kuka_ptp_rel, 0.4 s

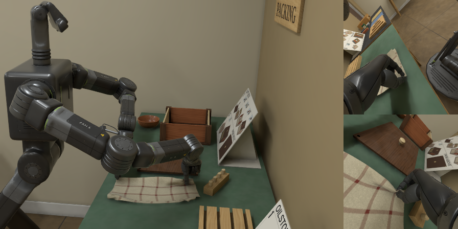R joints 65 18 -75 60 94 -57 -52, 542 -21 22, 0 -1 -100, 13 99 -1, 0, tips 13 37 124, 17 51 124, 7 45 63, -10 43 56, -22 41 51. L joints 65 38 -99 120 69 -44 -15, 266 12 21, 0 0 -100, 13 99 0, 0, tips 13 -39 123, 17 -52 124, 6 -45 63, -10 -43 56, -22 -42 51. Torso joints 338. Base. Camera 416 -1389 766, 4 95 -32, 100 -3 3

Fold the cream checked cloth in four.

R: GRIP(21.0)
R: SET_thumb({thumb_x -1.0, thumb_y -33.5, thumb_z 6.2})
R: SET_index({index_x -3.7, index_y 34.3, index_z 6.3})
R: SET_middle({middle_x 0.0, middle_y -1.4, middle_z 6.2})
R: SET_ring({ring_x 0.6, ring_y -2.3, ring_z 8.8})
R: SET_little({little_x -0.5, little_y -1.0, little_z 5.7})
